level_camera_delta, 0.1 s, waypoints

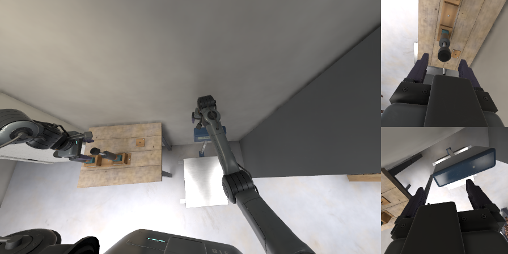R 71 761 330, 0 100 0, 99 0 -15, 94. L -471 630 134, 0 100 0, -12 0 99, 70. Base. Camera 964, 0 93 36, 100 0 0

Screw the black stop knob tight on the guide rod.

R500499500 L500456500500500500500 B500500500
